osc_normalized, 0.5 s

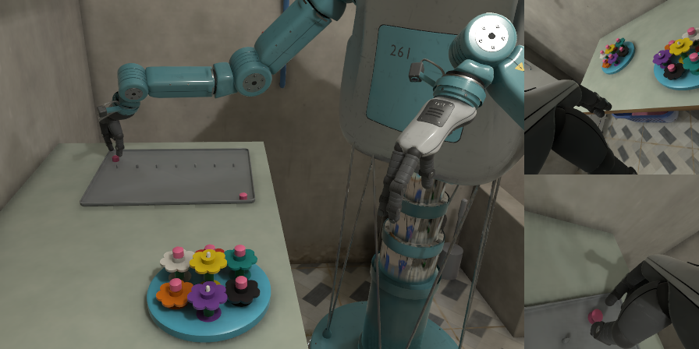R 413 -664 819, 0 0 -100, -3 -100 0, 15, tips 16 25 125, 15 68 125, 6 43 74. L 388 132 990, 0 0 -100, -100 0 0, 96, tips 15 12 123, 21 -106 124, 4 -106 125. Base. Camera 931 357 1290, -65 -61 -44, -69 72 2

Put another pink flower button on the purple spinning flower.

[0.005, -0.002, -0.116, 0.000, 0.000, 0.000, 0.67, 0.000, 0.000, 0.000, 0.000, 0.000, 0.000, 0.000, 0.000, 0.000, 0.000, 0.000, 0.000, 0.000, 0.000, 0.000, -1.00, 0.000, 0.000, 0.000, 0.000, 0.000, 0.000, 0.000, 0.000, 0.000, 0.000, 0.000, 0.000]
